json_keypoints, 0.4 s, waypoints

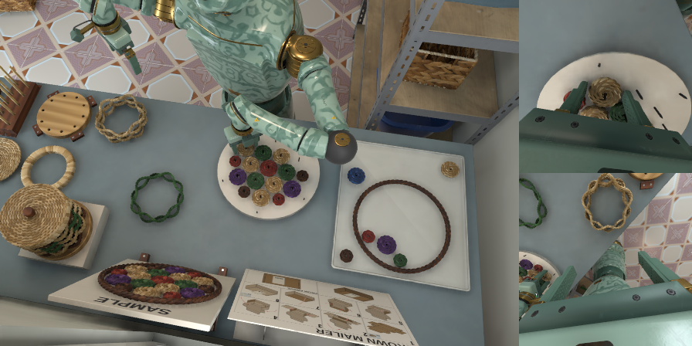R 397 -210 281, 1 0 -100, -33 -95 0, 110. L 382 167 36, 1 1 -100, -78 63 0, 62. Base. Camera 866 493 1140, -35 -20 -92, -47 88 -1
{"right": {"points": [396.2, -209.9, 400.6, 418.1, -148.2, 280.9, 375.6, -271.1, 280.3]}, "left": {"points": [381.5, 166.3, 156.1, 350.1, 192.9, 36.1, 414.4, 141.2, 36.2]}, "base": [0.0, 0.0, 0.000]}

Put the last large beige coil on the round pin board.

{"right": {"points": [396.1, -209.8, 400.7, 418.0, -148.1, 280.9, 375.5, -271.0, 280.4]}, "left": {"points": [380.4, 165.8, 207.4, 346.8, 194.6, 87.2, 416.2, 138.3, 87.5]}, "base": [-0.1, 0.0, 0.000]}
